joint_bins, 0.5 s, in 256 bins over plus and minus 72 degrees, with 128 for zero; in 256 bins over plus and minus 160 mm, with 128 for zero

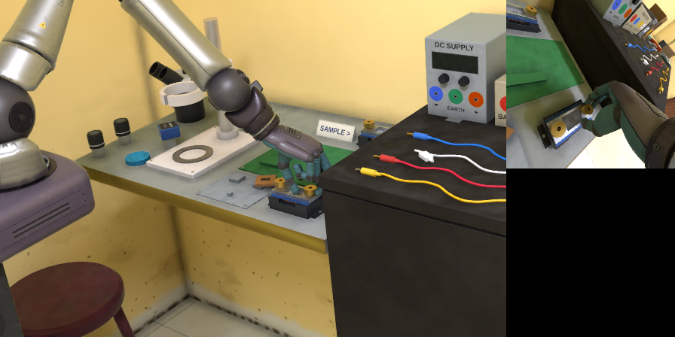R joints -8 53 -41 111 129 8 -81, 489 -254 51, 1 0 -100, 53 -85 0, 27, tips 15 28 124, 25 70 126, 7 70 126, -10 40 66, -22 39 59. Torso joints 668. Camera -593 -1151 742, 66 63 -41, 64 -76 -13

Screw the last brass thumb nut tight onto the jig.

135 125 142 117 125 113 129 63 128 128 128 127 128 128 128 128 128 128 128 128 128 128 128 128
